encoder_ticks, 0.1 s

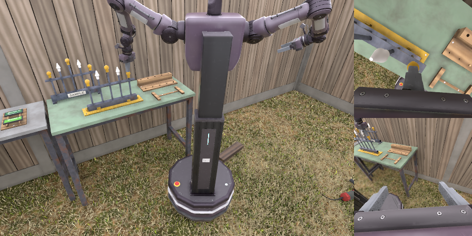R joints 46 136 -82 107 -8 77 -127, 263 -489 1183, 45 75 -49, 86 -52 0, 110. L joints 14 126 -51 119 -42 9 -18, 283 534 1027, 8 11 -99, 83 -56 0, 0. Torso joints 829. Base. Camera -1188 164 1615, 83 1 -56, 1 -100 0
2567,3595,1112,3262,1960,2929,609,110,2204,3480,1470,3404,1567,2145,1842,0,829,0,0,2048

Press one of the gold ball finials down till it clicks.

2569,3604,1121,3276,1957,2923,615,110,2185,3447,1459,3382,1576,2133,1831,0,828,0,0,2048
